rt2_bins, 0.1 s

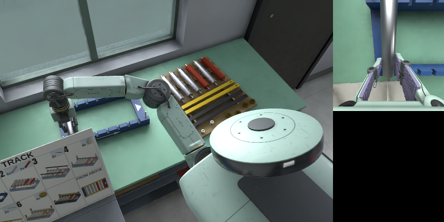R 739 304 75, 0 0 -100, -26 -97 0, 31. Base. Camera 34 403 1083, 44 -39 -81, -60 -79 5

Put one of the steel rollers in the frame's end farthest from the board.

0 128 127 128 128 128 128 208 128 128 128
